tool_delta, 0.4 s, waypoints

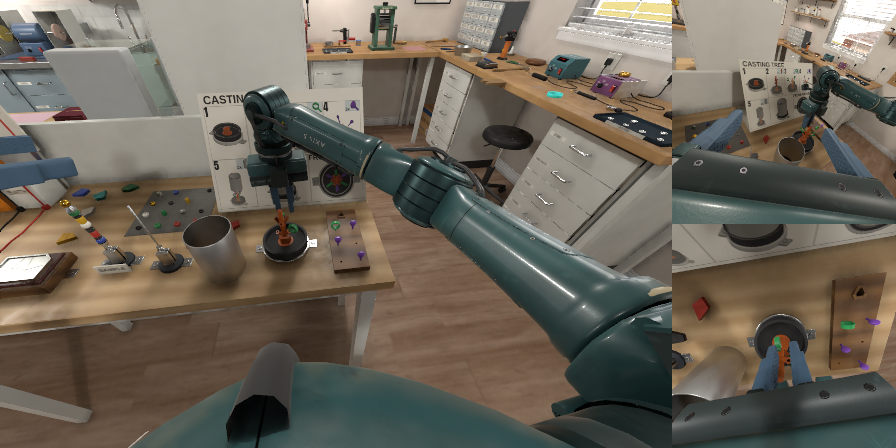R -114 359 425, 1 100 -6, 98 1 22, 17. L -360 149 273, 49 29 82, 86 -2 -51, 110. Base. Camera 462, 0 70 72, 100 0 0

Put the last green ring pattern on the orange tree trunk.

R499543495502522452503 L500500500
